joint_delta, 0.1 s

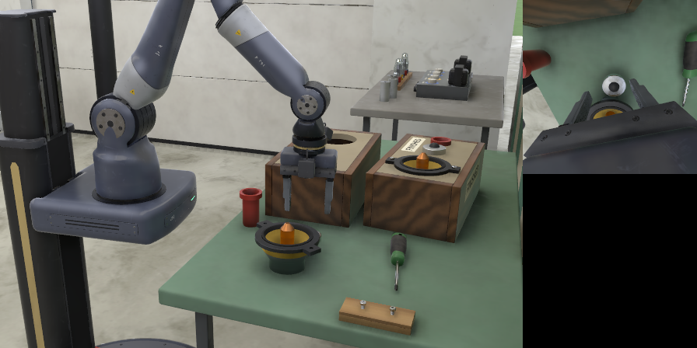R joints -1 36 99 0 46 87, 467 5 94, 0 0 -100, 100 6 0, 72. Torso joints 465. Base. Camera 673 -1136 575, -24 91 -33, 97 26 0

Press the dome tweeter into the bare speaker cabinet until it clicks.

R510508498501491569500 B500500500
